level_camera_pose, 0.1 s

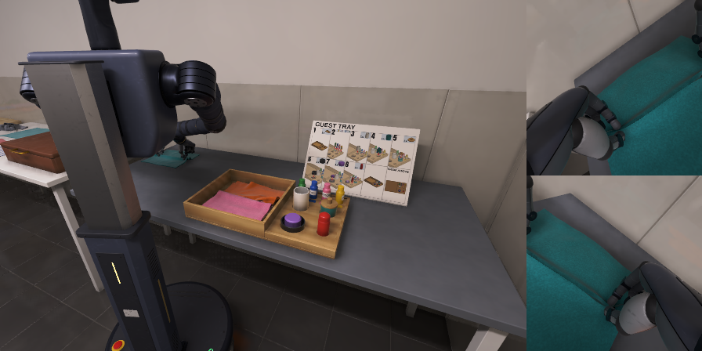R -454 516 1326, -13 99 5, 28 -2 96, 0, tips 16 38 122, 17 53 123, 6 43 69, -10 40 61, -21 40 55. L -622 517 1395, 13 99 -5, -48 2 -88, 0, tips 16 -37 123, 17 -54 123, 6 -44 72, -10 -41 63, -21 -39 58. Base. Camera 534, -1 43 90, 100 2 0
R387629581487599505528498596000t500500500i500500500m500500500r500500500l500500500 L344629599513599495452502412000t500500500i500500500m500500500r500500500l500500500 B500500500

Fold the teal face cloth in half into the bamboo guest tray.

R387629582487599505528498596000t501511496i502490496m500500497r500500498l501500499 L345629600t501483493i502513494m500500497r500500497l501499498
